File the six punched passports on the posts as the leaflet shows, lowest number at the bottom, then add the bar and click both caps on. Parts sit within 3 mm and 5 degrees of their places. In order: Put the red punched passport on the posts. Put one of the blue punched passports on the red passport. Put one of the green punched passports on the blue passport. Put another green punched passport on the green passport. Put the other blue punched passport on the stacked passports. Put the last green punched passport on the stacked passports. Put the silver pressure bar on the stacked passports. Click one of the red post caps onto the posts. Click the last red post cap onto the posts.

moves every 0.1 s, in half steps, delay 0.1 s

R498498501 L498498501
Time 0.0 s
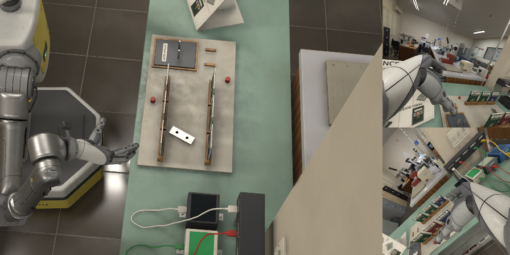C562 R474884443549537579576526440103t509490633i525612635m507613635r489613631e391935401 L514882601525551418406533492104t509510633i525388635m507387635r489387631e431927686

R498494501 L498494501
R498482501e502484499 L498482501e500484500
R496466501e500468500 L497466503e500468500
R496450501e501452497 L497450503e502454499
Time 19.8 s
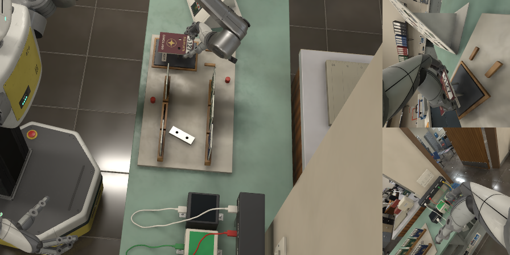C562 R442860369569537563557526422103t509490633i525612635m507613635r489613631e350910351 L528934559436577504494500400082t510500634i526403635m507400635r489454560e498849573

L500520502t500487501
L498520502501500494500t500487501
L496520501500500488500t500487501
L496520501498500486500t500487501e497494506
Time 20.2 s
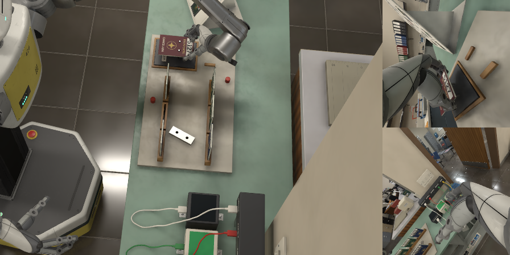C562 R442860369569537563557526422103t509490633i525612635m507613635r489613631e350910351 L529938560439579504494500400082t510500634i526403635m507400635r489454560e498850573

L495520503498500486500t500487501
L497518504498500486500t500487501
L498516502498500488500t500487501
L498508502499500492500t500487501
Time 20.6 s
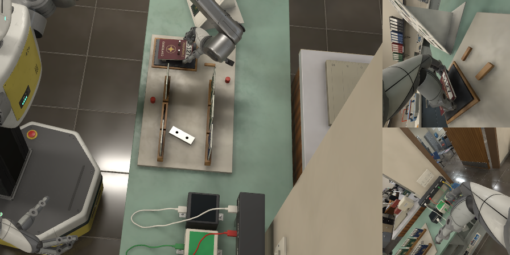C562 R442860369569537563557526422103t509490633i525612635m507613635r489613631e350910351 L529943560447585503494500400082t510500634i526403635m507400635r489454560e497849575

Lt500487501
L498500502t500487501
Lt500487501
Lt500487501
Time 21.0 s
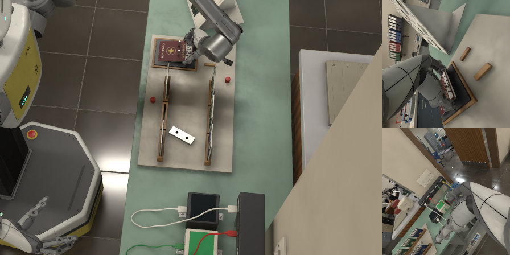C562 R442860369569537563557526422103t509490633i525612635m507613635r489613631e350910351 L528943560448585503494500400082t510500634i526403635m507400635r489454560e497849575

Lt500487501
Lt500493501i500502500m500503500
L498496502t500499500i500500501m500501500
Lt500501500i500499500m500499500
hold
L500494502t500501500i500499500m500499500
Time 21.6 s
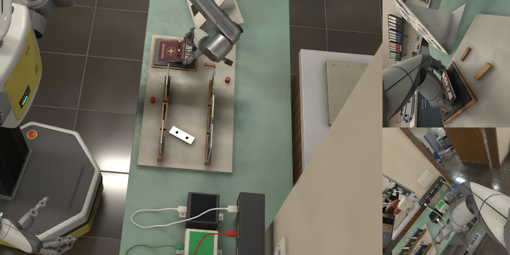C562 R442860369569537563557526422103t509490633i525612635m507613635r489613631e350910351 L528943559448585503494500400085t510502634i526402635m507399636r489454560e497849576

L500492502m500498500
L498482502t499504500i500495500m500495500r500500501
L498468502t499504500i500492500m500494500r500502505
L500460486499500492500r500503507
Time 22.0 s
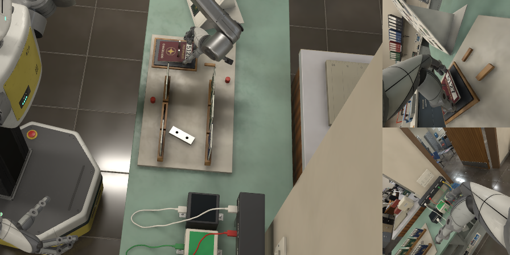C562 R442860369569537563557526422103t509490633i525612635m507613635r489613631e350910351 L529939560448585503494500400094t509506634i526397636m507395636r489454562e497847576

L500464456499500480500t500501500r500503507
L502470430498500469500t500499500r500501506
L504470418497500463500t500498500
L504472418498500461500
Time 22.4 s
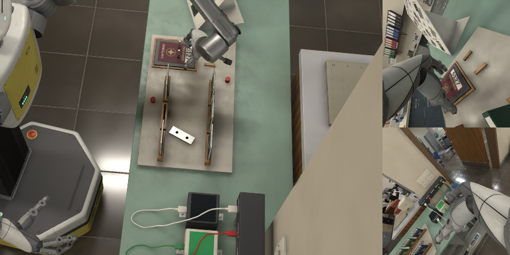C562 R442860369569537563557526422103t509490633i525612635m507613635r489613631e350910351 L530932545469595502494500400096t509505634i526393636m507393636r489457570e496839574

L504472420497500463500r500500501
L504472418497500463500
L504474418497498463500e503472448
L504474418497500463500e502472442
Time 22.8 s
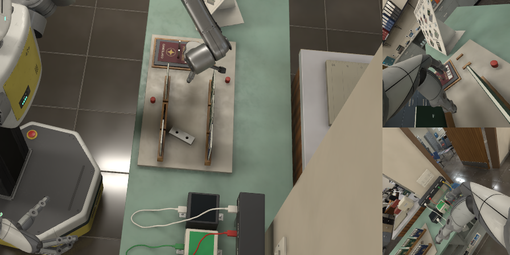C562 R442860369569537563557526422103t509490633i525612635m507613635r489613631e350910351 L532928530492600501494500400096t510505634i526393636m507393636r489457571e496833565

L504474418497500463500e501474439
L504474420498500461500
L504476420498500461500
L504476420497500463500
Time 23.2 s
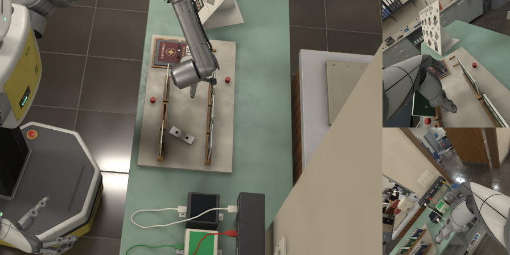C562 R442860369569537563557526422103t509490633i525612635m507613635r489613631e350910351 L535922510522598499494500400096t510505634i526393636m507393636r489457571e496828553

L504476418497500463500
L504476418498500461500
L504476418498500461500
L504476420496500461500
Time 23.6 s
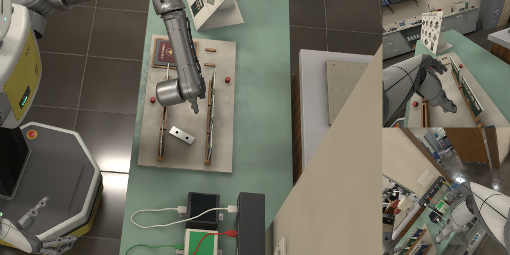C562 R442860369569537563557526422103t509490633i525612635m507613635r489613631e350910351 L537917493547588498494500400096t510505634i526393636m507393636r489457571e495826537

L504478420496500461500
L504484420498500461500
L504492420497500463500
L505502422497502463500
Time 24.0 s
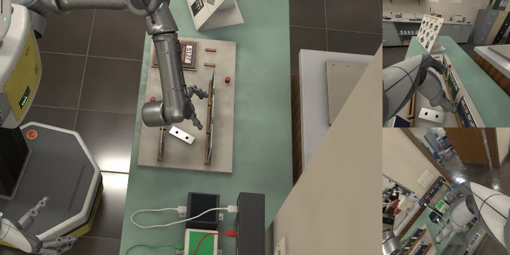C562 R442860369569537563557526422103t509490633i525612635m507613635r489613631e350910351 L539914477566575496495500400096t510505634i526393636m507393636r489457571e491828519

L505510426497502463500
L503516438499500467500
L502516456499500476500
L500512474498500486500
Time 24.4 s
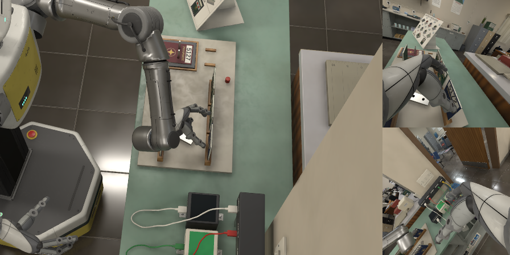C562 R442860369569537563557526422103t509490633i525612635m507613635r489613631e350910351 L541917463582557496494500400096t510505634i526393636m507393636r489457571e487835503

hold
hold
hold
L500498502
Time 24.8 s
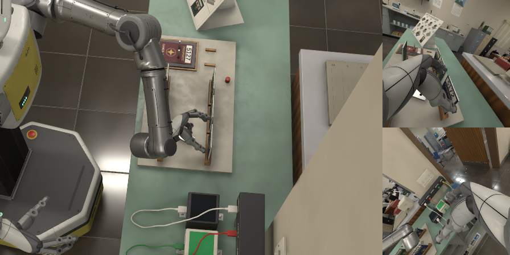C562 R442860370569537563557526422103t509490633i525612635m507613635r489613631e350910351 L541917462583556495494500400096t510505634i526393636m507393636r489457571e487836501

L506506501
L518520503500502498500
L526530502
L526532502
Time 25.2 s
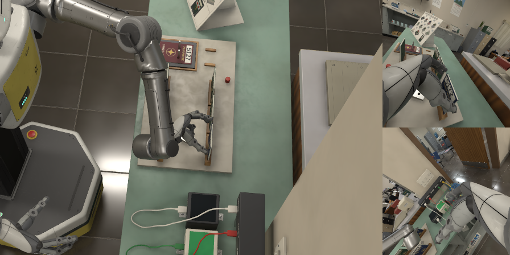C562 R442860369569537563557526422103t509490633i525612635m507613635r489613631e350910351 L545922462583556495494500400096t510505634i526393636m507393636r489457571e487840500

L518524503
hold
hold
hold
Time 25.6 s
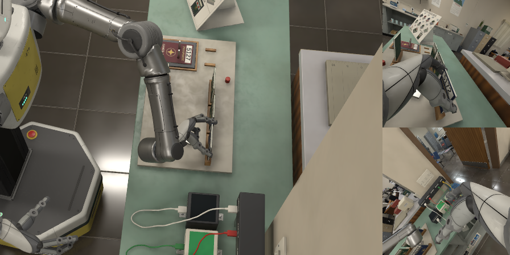C562 R442860369569537563557526422103t509490633i525612635m507613635r489613631e350910351 L546924462583556495494500400096t510505634i526393636m507393636r489457571e488843500

hold
Lt501497500i500503500m500503500
Lt501495500i500504500m500504500
Li500504500m500504500
Lt501495500i500504500m500505500
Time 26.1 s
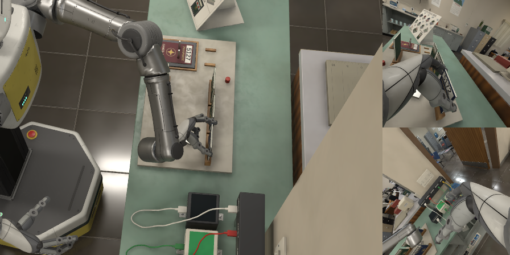C562 R442860369569537563557526422103t509490633i525612635m507613635r489613631e350910351 L546924462583556494493500400088t510501634i526397636m507397636r489457571e488843500

Lt501495500i500504500m500505500
Lt500499500i500504500m499500500
Lt500496501i500499500m500501500
Lt500490501i500501500m500503500r500499498
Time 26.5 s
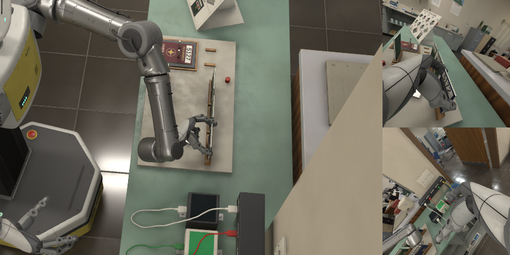C562 R442860369569537563557526422103t509490633i525612635m507613635r489613631e350910351 L546924462583556494493500400085t510500633i526400636m507398636r489457571e488843500

Lt501485501i500503501m500506500r500500497
Lt500487501i500505501r500500497
L500492502t500487501i500506501m500507500r500500497
L500478502t500488500r500500497
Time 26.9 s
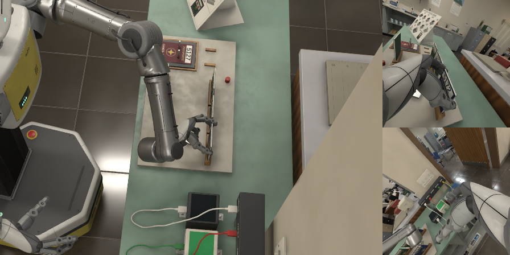C562 R442860369569537563557526422103t509490633i525612635m507613635r489613631e350910351 L546924462583556494493500400083t511498634i526399636m507398636r489457568e488843500

L497458504t500487500r500500497
L495440503t500487500i499505500r500499497
L497422508501500508500t500487500r500499497
L497404520501500520500t500487500r500499497
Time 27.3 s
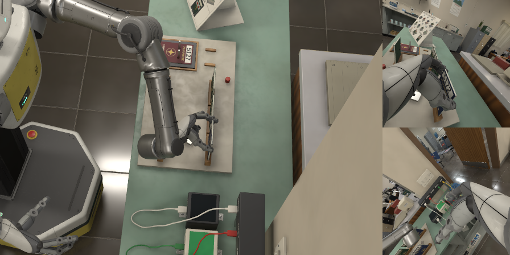C562 R442860369569537563557526422103t509490633i525612635m507613635r489613631e350910351 L546915462583556494493500400083t511498634i526400636m507398636r489456564e487834503

L498390530502500531500t500487501r500499497
L499384536503500537500t500487501
L496390540502500539500t500487501i500504501r500499499e493432562
L495404546502500539500t500487501r500499499e493444562
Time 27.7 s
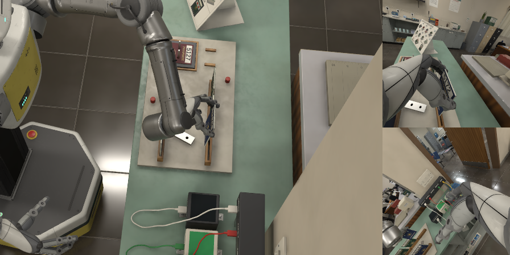C562 R442860370569537563557526422103t509490633i525612635m507613635r489613631e350910351 L545894468568573495493500400083t511498634i525400635m507398636r489455561e486818517

L493428560502500539500t500487501
L491458577502500541500t500487500
L488490595502498541500t499487500
L485516605502498539500t499487500
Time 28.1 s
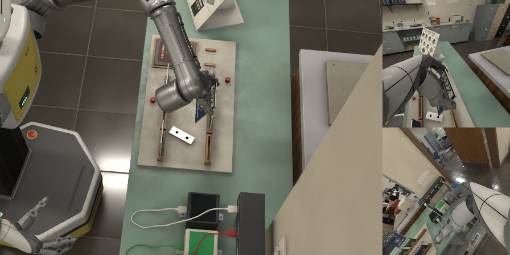C562 R442860369569537563557526422103t509490633i525612635m507613635r489613631e350910351 L543882483543590497493500400083t511498634i526400636m507398636r489454560e487812533

L484530609502500539500t499488500
L484536609502500539500t499488500
L484536609503500537500t499487500
L482536611502500539500t499487500
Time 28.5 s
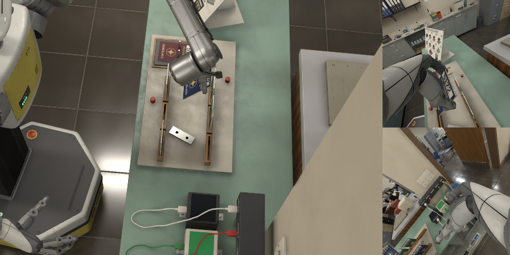C562 R442860369569537563557526422103t509490633i525612635m507613635r489613631e350910351 L539889505517598498493500400083t511498634i526400636m507398636r489454560e490815552

L484536609502500539500t499487500e504522571
L484538609503498537500t499487501
L484536609503498537500t499487501
L482538609502500539500t499487501
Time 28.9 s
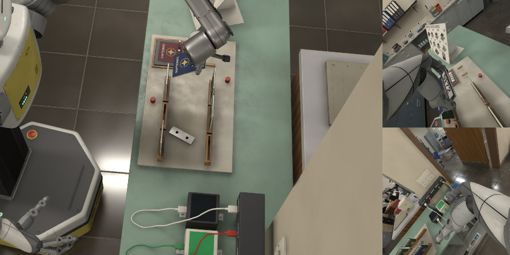C562 R442860369569537563557526422103t509490633i525612635m507613635r489613631e350910351 L535897527491600500494499400083t511498634i526400636m507398636r489454560e490819567

L485544605502500539500t499487500
L486556599504500539500t499487500
L489570589504500539500t499487500
L491584576502500539500t499488500
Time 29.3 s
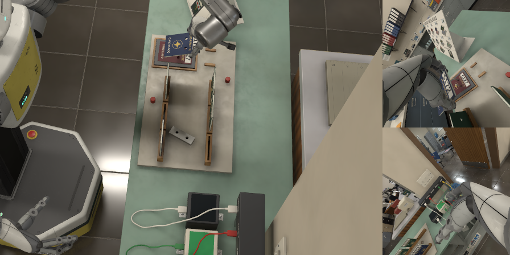C562 R442860369569537563557526422103t509490633i525612635m507613635r489613631e350910351 L531906545467594502493500400083t511498634i526400636m507398636r489454560e491828577

L493594564503500537500t499488500
L492598553503500535500t499487500e527574484
L495586538502502527500t499487500
L497566524502500514500t499487501
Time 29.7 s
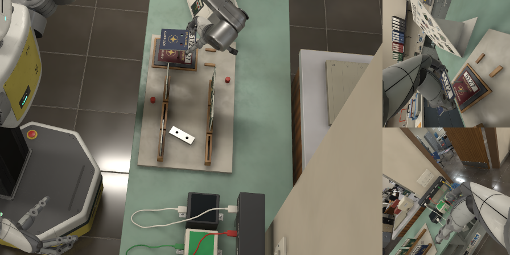C562 R442860369569537563557526422103t509490633i525612635m507613635r489613631e350910351 L529925557443582503494500400083t511498634i526400636m507398636r489454560e496843575

L496540512501500506500t499488501
L495516505t499487501
L498502502t499487500
Lt499487500
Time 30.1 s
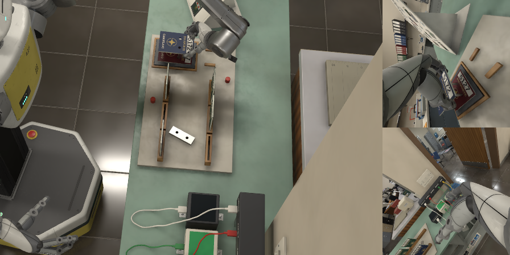C562 R442860369569537563557526422103t509490633i525612635m507613635r489613631e350910351 L528933559439579504494500400083t511498634i526400636m507398636r489454560e497847575

Lt499487500
Lt499488500
Lt498488500
L496504501499502496500t498487500
L496510501499502492500t498487500
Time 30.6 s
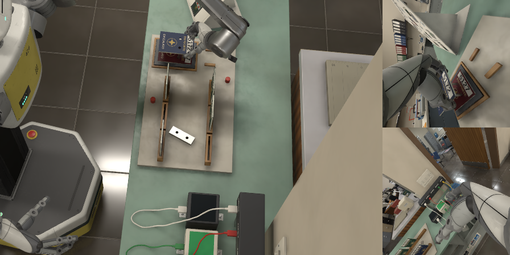C562 R442860369569537563557526422103t509490633i525612635m507613635r489613631e350910351 L529933559439579504493500400083t511498634i526400636m507398636r489454560e497847575

L496516501t498487500
L498520502t498487500
L498522502499500496500t498487501
L498520502497500492500t498487501
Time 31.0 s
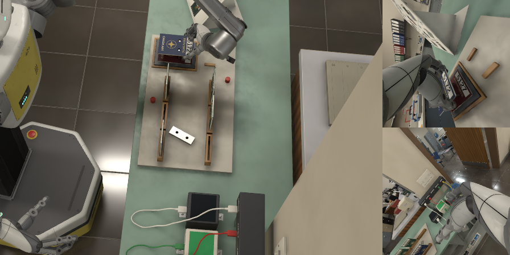C562 R442860369569537563557526422103t509490633i525612635m507613635r489613631e350910351 L529937559443582504493500400083t511498634i526400636m507398636r489454560e497848575

L496518501498500488500t498487500
L496518501500500488500t498487500
L496518501500500488500t498487500
L496514501499500490500t498488500
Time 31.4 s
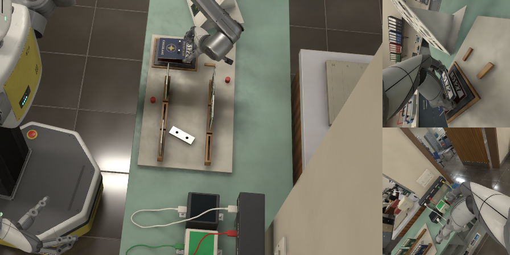C562 R442860369569537563557526422103t509490633i525612635m507613635r489613631e350910351 L528941559449586504492500400083t511498634i526400636m507398636r489454560e497849577

L498508502t498488500
Lt498487500
Lt498487500
Lt498487500
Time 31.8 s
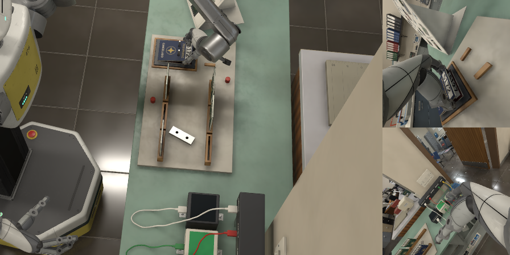C562 R442860369569537563557526422103t509490633i525612635m507613635r489613631e350910351 L528943559452588503492500400083t511498634i526399636m507398636r489454560e496849578

Lt498491501i500504501m500505500
L499496504t499497500i500501500m500502500
L499494504t500501500i500499500m500499500
hold
L498496502i500499500m500499500
L498494502t500501500i500499500m500499500
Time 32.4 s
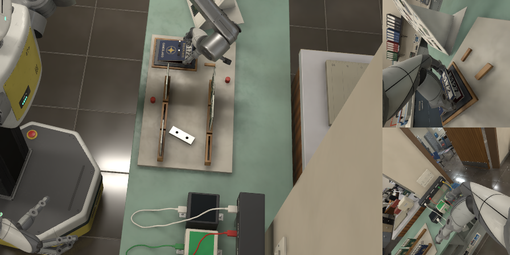C562 R442860369569537563557526422103t509490633i525612635m507613635r489613631e350910351 L528942559452588503492500400086t510500634i526398636m507397636r489454560e496848578

L498488502t500502500i500497500m500497500
L498474502t499506500i500495500m500495500r500501503
L498462498499500496500t499504500m500496500r500501506
L502464486498500484500m500499500r500501507
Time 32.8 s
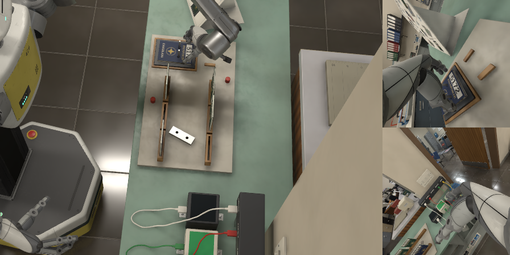C562 R442860369569537563557526422103t509490633i525612635m507613635r489613631e350910351 L528937559453588503492499400096t509505634i526393636m507393636r489455563e495845579

L504472474498500471500r500501506
L507478465497500463500r500501505
L507478463498498461500r500501504
L507478463498498461500
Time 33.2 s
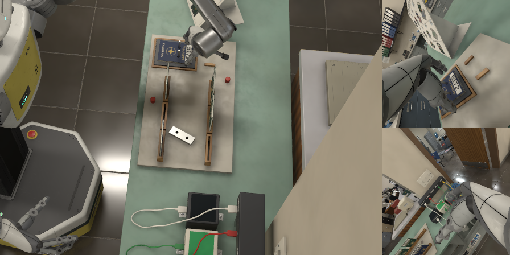C562 R442860369569537563557526422103t509490633i525612635m507613635r489613631e350910351 L531933552475597502493500400096t510505634i526393636m507393636r489456570e493838581

L507480463498500461500e495468489
L507480463498500459500
L507480463498500459500
L507480463496500459500
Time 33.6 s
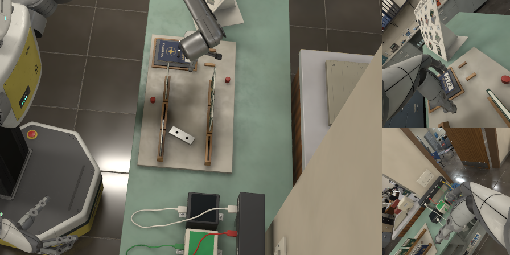C562 R442860369569537563557526422103t509490633i525612635m507613635r489613631e350910351 L534929544503600500493500400096t510505634i526393636m507393636r489456571e492832579

L507480463496500461500
L507482465498498461500
L507482465498498459500
L507482463498500459500
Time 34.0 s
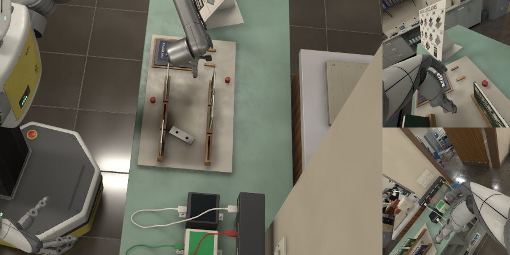C562 R442860369569537563557526422103t509490633i525612635m507613635r489613631e350910351 L537925536532595498493500400096t510505634i526393636m507393636r489456571e492829574

L507484463498500461500
L507484463498500461500
L507484465498500459500
L507484465498500459500
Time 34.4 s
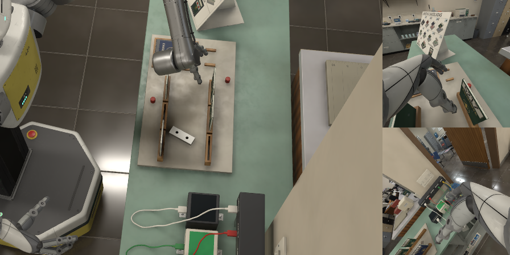C562 R442860369569537563557526422103t509490633i525612635m507613635r489613631e350910351 L540921528557582496493500400096t510505634i526393636m507393636r489456571e494828566

L509486463498498459500e513506441
L509486463498498461500e511508439
L507488467497500463500e510512443
L506490475498500469500
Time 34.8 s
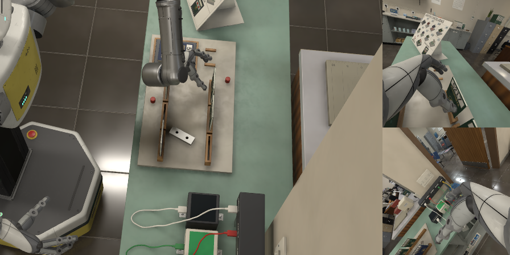C562 R442860369569537563557526422103t509490633i525612635m507613635r489613631e350910351 L543918520577564495494500400096t510505634i526393636m507393636r489456571e496829555

L504492484499500480500
L501496494499500490500
L500498500499500496500
hold
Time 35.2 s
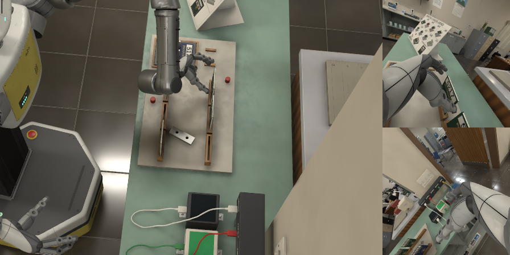C562 R442860369569537563557526422103t509490633i525612635m507613635r489613631e350910351 L544917517583556495494500400096t510505634i526393636m507393636r489456571e497830551

hold
L510514503
L522530503502498500500
L526536502
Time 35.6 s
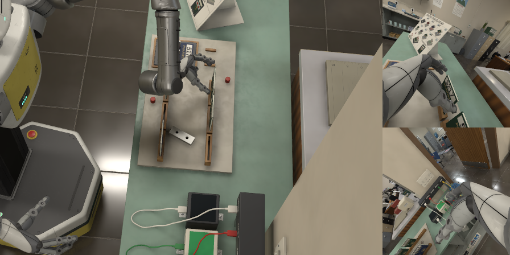C562 R442860369569537563557526422103t509490633i525612635m507613635r489613631e350910351 L546920517583556495494500400096t510505634i526393636m507393636r489456571e498833550

L522530499
L512518502
hold
hold
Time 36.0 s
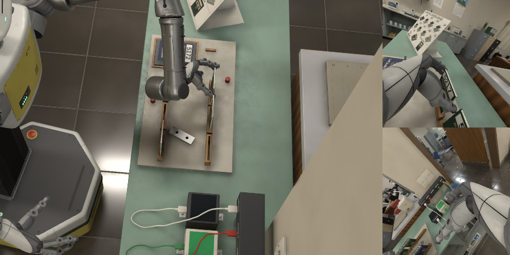C562 R442860369569537563557526422103t509490633i525612635m507613635r489613631e350910351 L550924517583556496495501400096t510505634i526393636m507393636r489456571e499837548

L498498502
Lt500498500i500501500m499501500
Lt501495500i500504500m499504500
Lt501495500
Lt501495500i500503500m500504500
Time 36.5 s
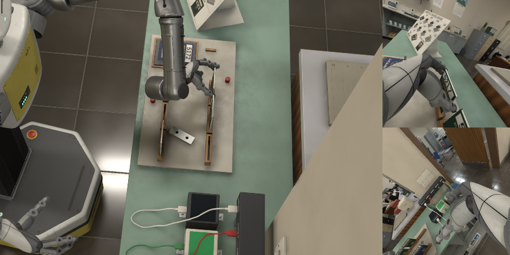C562 R442860369569537563557526422103t509490633i525612635m507613635r489613631e350910351 L550924517583556496494501400090t510502634i526396636m506395636r489456571e499837548

Lt501495500i500503499m500504499
Lt500499500i500503500m500504500
Lt500498500i500499500m501500500
Lt500492501i500500501m500502500r500500499
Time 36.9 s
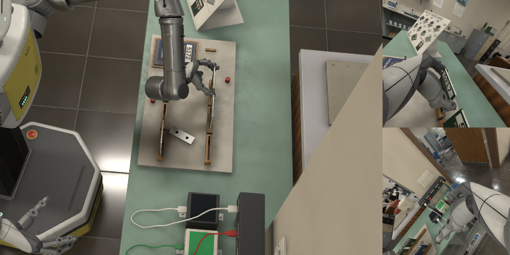C562 R442860369569537563557526422103t509490633i525612635m507613635r489613631e350910351 L550924517583556496494501400086t510500633i526398636m507398635r489456571e499837548

Lt501487501i500503501m500504500r500500497
Lt501485501i500506501m500507500
L498496502t500487501r500500497
L497484504t500487501r500500497
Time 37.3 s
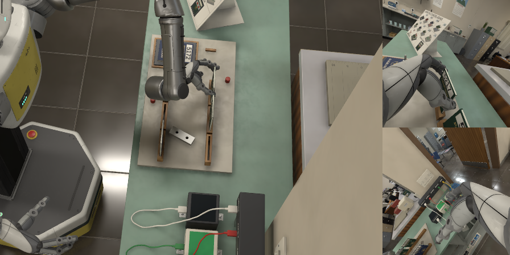C562 R442860369569537563557526422103t509490633i525612635m507613635r489613631e350910351 L550924517583556496494500400083t511498634i526398636m507398635r489456568e499837548

L499468504t500487500r500500497
L499450504t500487500r500499497
L497436504500500502500t500487500r500499497
L495436509500500514500t500487500r500499497
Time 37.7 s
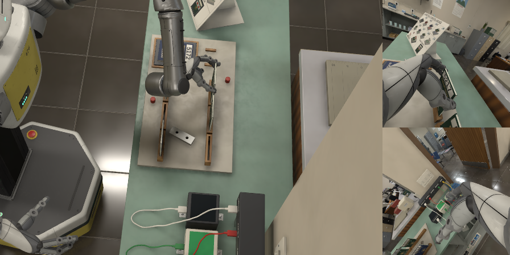C562 R442860369569537563557526422103t509490633i525612635m507613635r489613631e350910351 L550915517583556495494500400083t511498634i526398636m507398635r489455564e497830551

L496444516502500529500t500487501r500499497
L495452520503500535500t500487501
L493460523503500537500t500487501r500499498
L490470525501500538500t500487500r500499499
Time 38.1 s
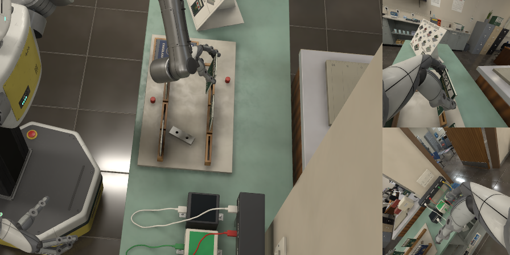C562 R442860369569537563557526422103t509490633i525612635m507613635r489613631e350910351 L548906521568573497494501400083t511498634i526399636m507398635r489454561e492821561

L490482529501500538500t500487500
L487498533501502536500t500487500
L487512536503500537500t500487500
L486520538502500539500t500487500e499508524
